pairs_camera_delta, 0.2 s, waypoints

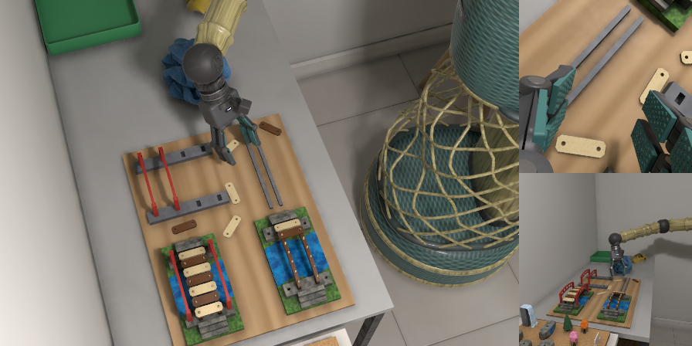R -48 -60 1651, 31 75 58, -73 58 -36, 65. Camera 2299, 2 -48 -88

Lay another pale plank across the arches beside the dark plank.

position x=-13 y=-18 z=+24 rotation rx=+1.9 ry=-2.0 rz=-2.8
